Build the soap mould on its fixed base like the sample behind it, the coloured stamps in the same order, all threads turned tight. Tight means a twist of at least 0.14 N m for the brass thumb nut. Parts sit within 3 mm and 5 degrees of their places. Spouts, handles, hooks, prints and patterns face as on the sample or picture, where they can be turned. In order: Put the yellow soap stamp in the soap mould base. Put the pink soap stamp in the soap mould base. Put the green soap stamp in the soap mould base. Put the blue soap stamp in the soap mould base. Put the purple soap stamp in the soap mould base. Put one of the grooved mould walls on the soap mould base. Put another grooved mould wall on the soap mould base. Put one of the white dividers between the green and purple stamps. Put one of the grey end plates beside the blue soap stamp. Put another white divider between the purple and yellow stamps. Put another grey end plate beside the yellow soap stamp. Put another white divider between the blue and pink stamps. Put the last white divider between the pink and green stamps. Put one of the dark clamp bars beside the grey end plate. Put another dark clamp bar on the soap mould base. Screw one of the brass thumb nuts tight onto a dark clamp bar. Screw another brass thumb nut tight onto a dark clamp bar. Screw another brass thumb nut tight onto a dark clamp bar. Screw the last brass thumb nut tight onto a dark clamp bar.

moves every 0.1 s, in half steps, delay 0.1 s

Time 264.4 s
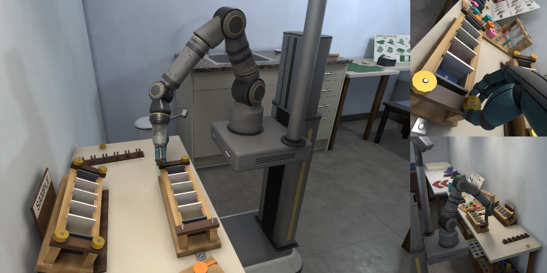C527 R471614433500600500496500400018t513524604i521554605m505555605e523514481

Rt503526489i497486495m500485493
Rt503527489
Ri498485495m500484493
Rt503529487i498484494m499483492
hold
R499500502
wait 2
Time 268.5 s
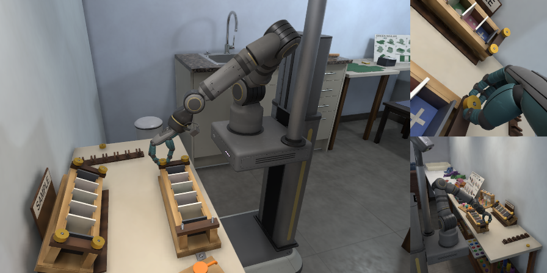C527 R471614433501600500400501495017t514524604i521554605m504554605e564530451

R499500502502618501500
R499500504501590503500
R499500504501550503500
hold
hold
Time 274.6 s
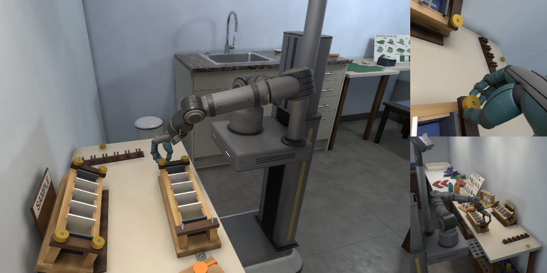C527 R471614433500600500412500547017t514524604i520555605m504553605e571552440

hold
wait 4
R498500499500546500500
R498500499498590499500
R497500501500626500500
R499500504500638500500
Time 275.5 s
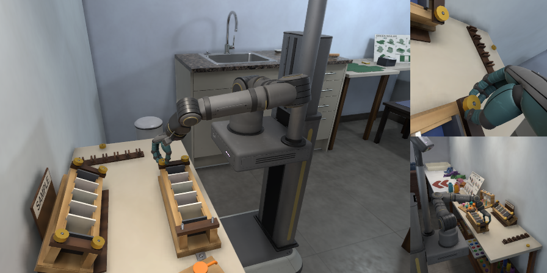C527 R471614433500600499436501577017t509525604i521554605m505555605e565559436

R499500504500642500500e377538469
R501500504500636500500
R497498503500598500500
R497498501501554498500
hold
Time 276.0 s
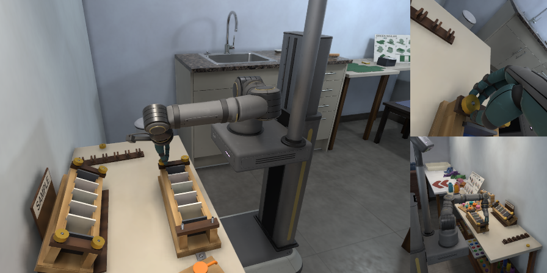C527 R472614433500600500512500599011t503529602i521554605m505552604e545565432

hold
hold
hold
R495498502498544499500e456480506
R495498502497582501500e423462513
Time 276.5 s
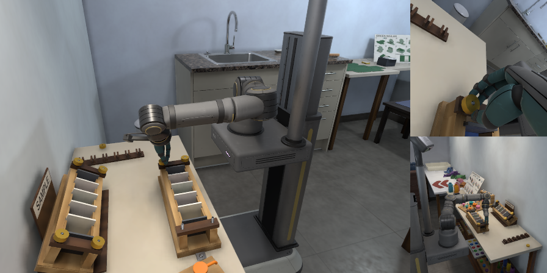C527 R472614433500600500519500598010t503530602i521554605m505551604e543564432

R493496502500580500500e422458517
hold
Rt519519491
R490494503497504501500t519517492
Rt519515493m499491495
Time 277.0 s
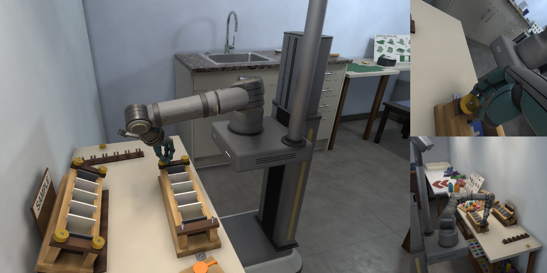C527 R472614433501600501552499586002t502536600i520553605m505549603e534559434

hold
Rt510508498i498492498m500496498
R488494504t499500500i499500500m501501501
Rt499499500i500501500m501502501e492488504
Rt500499500i500501500m501503501
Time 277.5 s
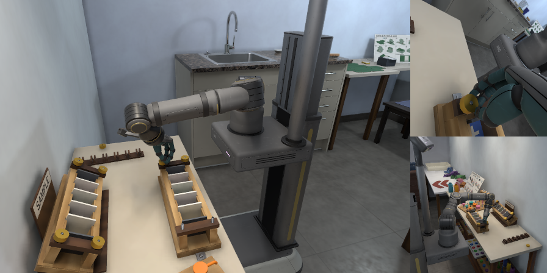C527 R472614433500600501552499585005t499535600i520555605m505550604e534558434

Rt502498500i500502499m500502499
Rt503497500i500503499m500502499
Rt508486503i500508500m500509500
Rt510480504i500508501m500512501
Rt512478505i500505501m501512501
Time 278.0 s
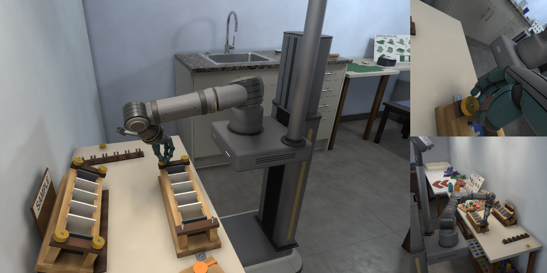C527 R471613433500600500552500585024t502524601i520562605m505559604e533557434

Rt516483503m500504501
R499496502t508494502i500501500m500501501
R497480503t503500500i500502499m500501500e498482506
R490466509500496500500t498503500i500502500m500501500e494468511
R463468532500484500500e480468514
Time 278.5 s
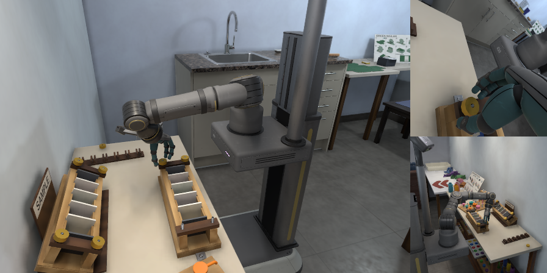C527 R470611434500600500551500586041t514512604i520565605m505565605e533555435

R433478557500470500500e470482513
R408494576500460500500
R397502587500456500500t500501500
R394510590500454500500
R393512592500454500500
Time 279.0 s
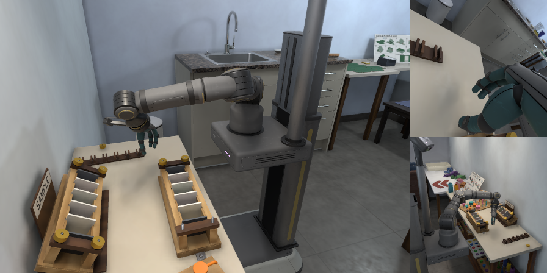C527 R453609448501600500528500596040t513513605i520565606m505565605e525553438

R392514591499452502500
R392516591499452502500
R392518589499452502500
R394522590501454503500e441516528
R394524590501454503500e439516534
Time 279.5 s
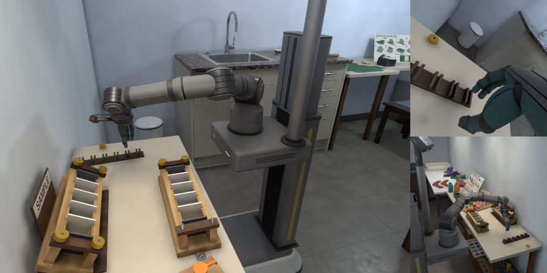C527 R431613466501600500494500600040t513513605i520565606m505565605e512554443

R394526590499454502500e435518541
R394528590499454502500
R395532588499454502500
R398538585499456502500
R406544579499458502500
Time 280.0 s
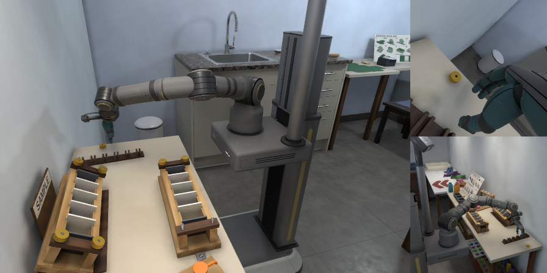C527 R409619484501600500463500593040t513513605i520565606m505565605e498558453

R427546561499468502500
R452542540499478502500
R476530521
hold
R497504503
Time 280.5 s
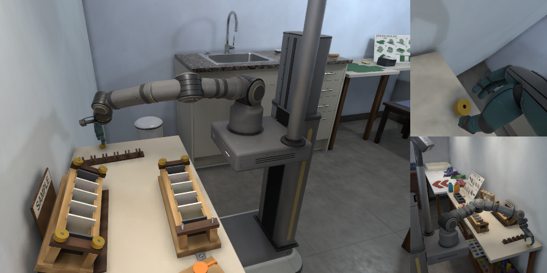C527 R399627492501600500449500586040t513513605i520565606m505565605e491563462

hold
hold
R500514500t500503500i500497500m500497500
R500528500502500501500t500505500i500494500m500495500
R500536500m500495500
R499530502t500505500i500494500m500495500
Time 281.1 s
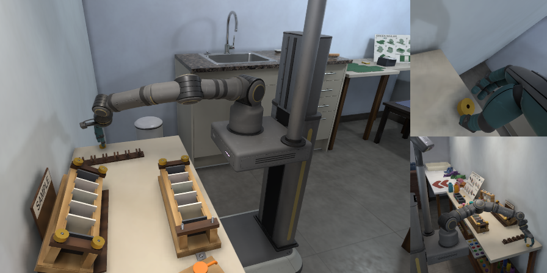C527 R399630492500600501449500586032t513517605i520561606m505561605e491565461

R499520502t500504500i500494500m500495500
Rt500504500i500494500m500495500
Rt500504500i500494500m500495500
Rt500505500m500495500
Rt499500500i500499500m500495500
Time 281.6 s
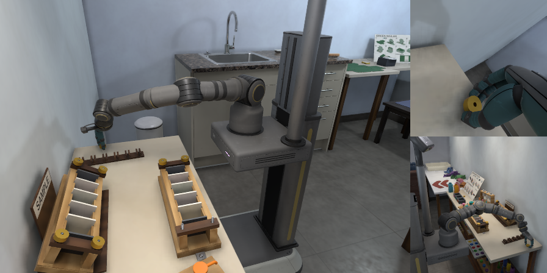C527 R399633492500600501449499586022t513520605i521554606m505555605e490566462

Rt500506499i499496499m500498499
Rt501516495i498492497m500495497
Rt502524492i498489496m500492496
Rt502519494i499491497m500493497
Ri499490497m499491497
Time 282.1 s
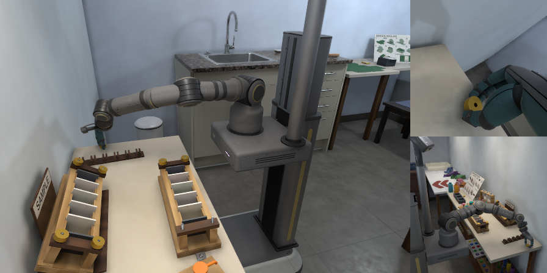C527 R399633492500600501449499586018t513522604i520553605m506555605e490566462

Rt503517495
hold
hold
hold
Rt500517495
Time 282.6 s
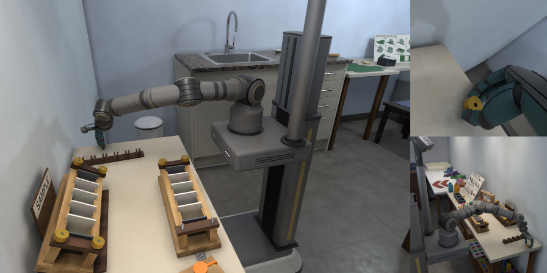C527 R399633492500600501449499586018t514522604i521552605m505554605e490566462

Rm500492497
hold
hold
hold
hold
R502482501500498500500
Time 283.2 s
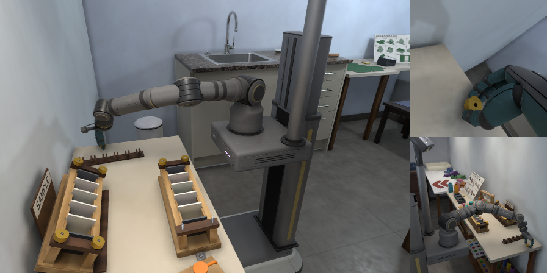C527 R399633492500600501449499586018t513522604i521552605m505554605e490566462

R503462499500492500500
R511436500498468499500
R522424497498444499500
R533424497500420500500
R539436497500408500500
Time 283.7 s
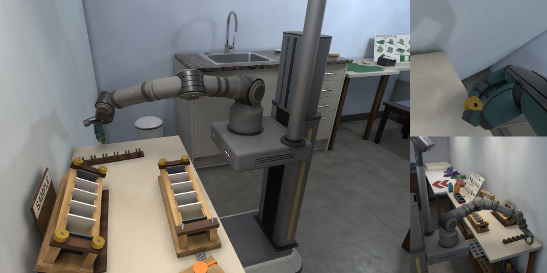C527 R401623492500600500433500574018t513522604i521552605m505554605e496551460

R541448498501400498500
R540454495501398498500
R541458493500396500500
R539458492499396502500
R536460494499396502500e525448645
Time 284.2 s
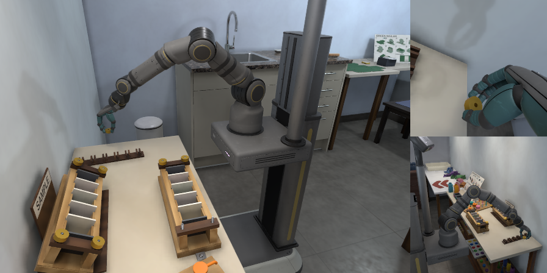C527 R410614491501600500401501512018t513522604i521552605m505554605e503525484

R534464495501400503500
R529480497499414502500
R522494499497434501500
R513500500498460499500
hold
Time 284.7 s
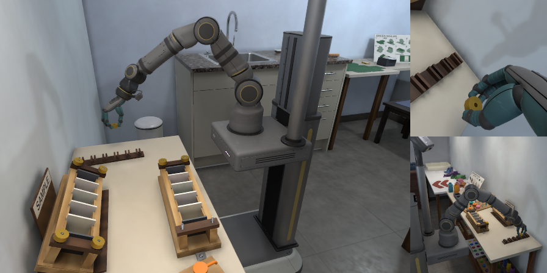C527 R416609490500600501412500452018t513522604i521552605m505554605e505522502

R502500501498494499500
hold
hold
hold
B500502500
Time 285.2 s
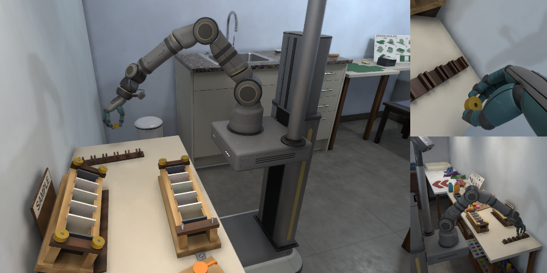C527 R417609490500600500415500448018t513522604i521552605m505554605e505522503

B499507500
B498515500
B496523500
B495532500
B494539500
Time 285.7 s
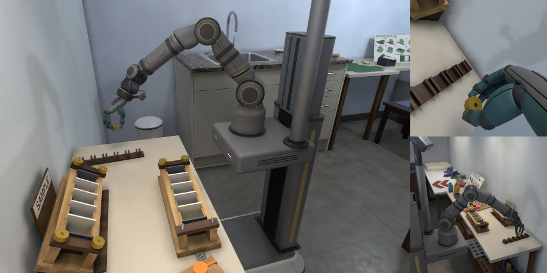C527 R420609484500600500415500448018t513522604i521552605m505554605e509522495

B494546500
B493551501
B492557501
B491562500
R501498498 B490567500
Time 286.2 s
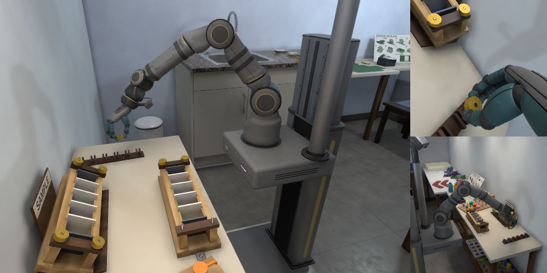C527 R431609460500600500415500448018t513522604i521552605m505554605e521522469

B489570500
B489571500
B490572500
B490573501
B489573501
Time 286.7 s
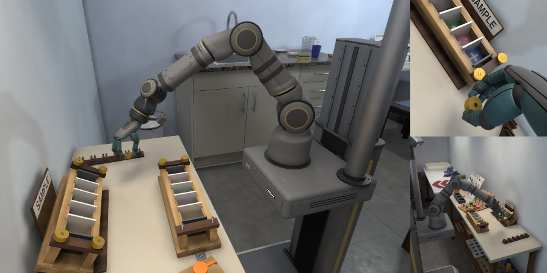C527 R447609426500600500415500448018t513522604i521552605m505554605e537522435

B489572500
B490569500
B491565500
B491561500
B492556500
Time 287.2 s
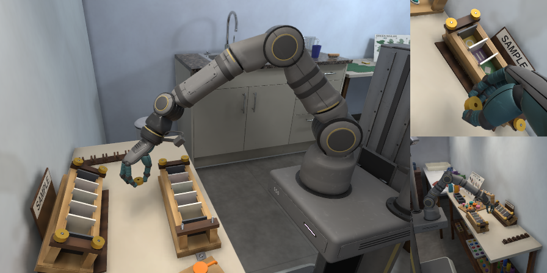C527 R462609392500600500415500448018t513522604i521552605m505554605e552522403

B493551500
B494544500
B494537500
B495529501
B497522501
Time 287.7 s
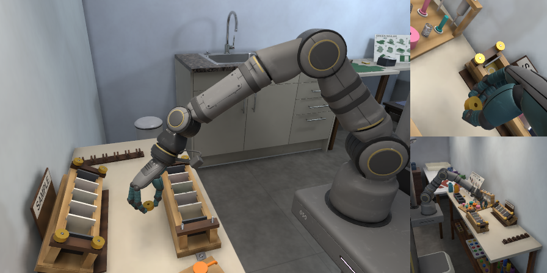C527 R473609370500600500415500448018t513522604i521552605m505554605e562522383

B498514500
hold
hold
hold
hold
